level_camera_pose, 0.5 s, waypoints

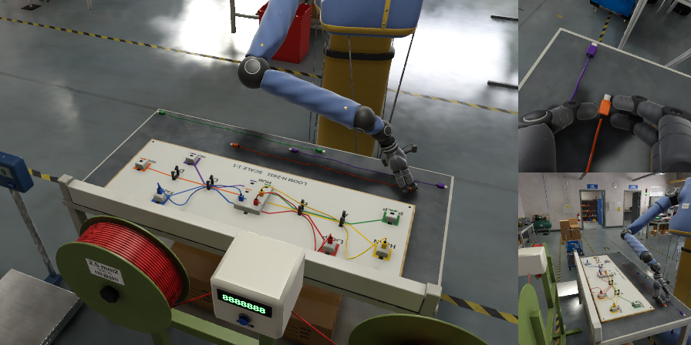R 572 1165 1299, 53 82 -22, -16 -16 -97, 19, tips 0 -21 157, 15 21 159, -15 20 159. Base. Camera 1184, 0 64 76, 100 0 0
R643791575553582478484484403019t500500500i500500500m500500500 B500500500

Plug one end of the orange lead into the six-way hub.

R643794575553582478484485402023t500498502i500501500m500502501
